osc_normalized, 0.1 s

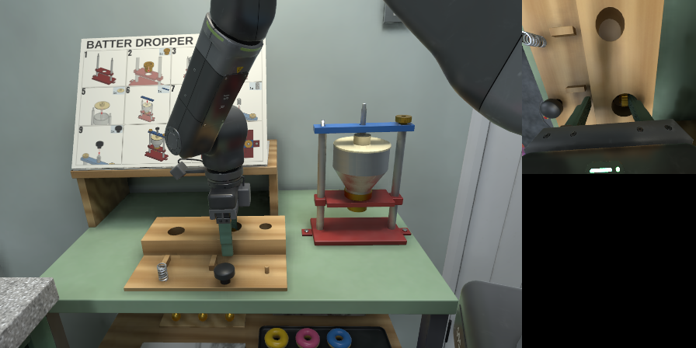R 548 -249 29, 0 0 -100, 36 -93 0, 66. Camera 246 261 392, 38 -85 -36, -92 -40 -4

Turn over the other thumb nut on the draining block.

[-0.001, 0.010, -0.013, 0.000, 0.000, 0.000, -0.20]
